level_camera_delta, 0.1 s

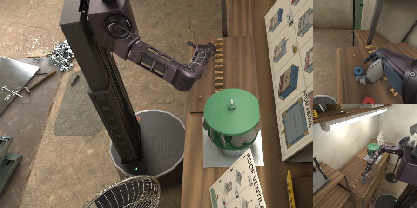R 2 1311 1333, -36 87 35, 71 1 70, 28, tips 13 11 104, 13 68 105, 5 36 62, -8 33 55, -18 33 50. Base. Camera 1356, -14 77 62, 98 18 0

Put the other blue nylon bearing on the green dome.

R493518506500500500492t500505500i500495500m500500500r500500499l500500500
